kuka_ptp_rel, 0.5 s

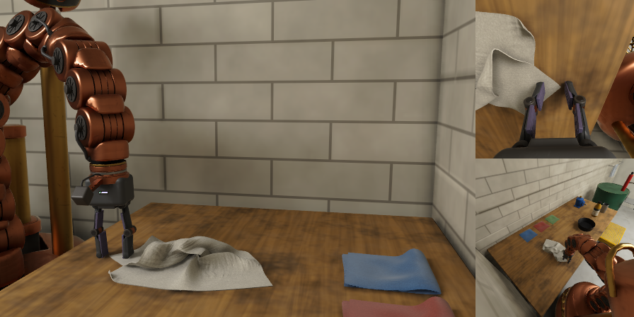R joints -27 -1 -16 30 36 21 50, 339 202 16, 2 2 -100, -66 -75 -3, 37. Torso joints 445. Camera 1121 -24 297, -84 52 -15, 53 85 0

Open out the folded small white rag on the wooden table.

PTP_REL {A1 -0.03, A2 0.18, A3 -0.09, A4 -0.19, A5 0.19, A6 -0.01, A7 0.36}
GRIP(25.2)
